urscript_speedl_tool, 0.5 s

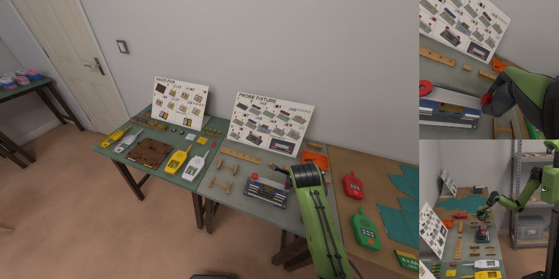R 328 573 340, 0 100 0, 65 0 76, 13, tips 15 27 124, 15 66 125, 7 44 63, -10 42 56. Base. Camera 699, 0 69 73, 100 0 0

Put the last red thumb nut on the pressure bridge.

speedl(in_tool([0.001, -0.001, 0.010, 0.00, 0.00, -0.03]), a=5)
rq_move(255)
set_thumb([0.000, 0.000, 0.000])
set_index([0.000, 0.000, 0.000])
set_middle([0.000, 0.000, 0.000])
set_ring([0.000, 0.000, 0.000])
set_base([0.000, 0.000, 0.000])
